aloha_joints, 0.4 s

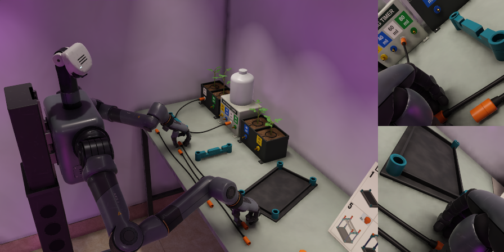R joints -5 57 -1 114 43 -63 23, 527 -422 16, -1 0 -100, 100 -3 -1, 27, tips 17 25 124, 25 68 124, 6 68 124, -13 40 67. L joints 23 50 -45 123 20 -77 60, 533 150 16, 0 1 -100, -100 3 0, 26, tips 16 -25 123, 25 -68 124, 6 -68 125, -13 -40 67. Torso joints 589. Base. Camera -109 -1310 1060, 37 78 -51, 90 -43 -1
[0.401, 0.879, -0.780, 2.148, 0.346, -1.344, 1.045, 0.27, 0.016, -0.025, 0.123, 0.025, -0.068, 0.124, 0.006, -0.068, 0.125, -0.013, -0.040, 0.067, -0.092, 0.989, -0.021, 1.985, 0.752, -1.103, 0.401, 0.28, 0.017, 0.025, 0.124, 0.025, 0.068, 0.124, 0.006, 0.068, 0.124, -0.013, 0.040, 0.067, 0.589, 0.000, 0.000, 0.000]

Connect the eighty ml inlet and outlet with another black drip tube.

[0.401, 0.877, -0.783, 2.144, 0.343, -1.342, 1.046, 0.17, 0.017, -0.030, 0.123, 0.025, -0.063, 0.125, 0.006, -0.062, 0.125, -0.013, -0.040, 0.066, -0.091, 0.987, -0.025, 1.981, 0.750, -1.100, 0.401, 0.22, 0.017, 0.025, 0.124, 0.025, 0.064, 0.124, 0.006, 0.063, 0.124, -0.013, 0.041, 0.067, 0.588, 0.000, 0.000, 0.000]
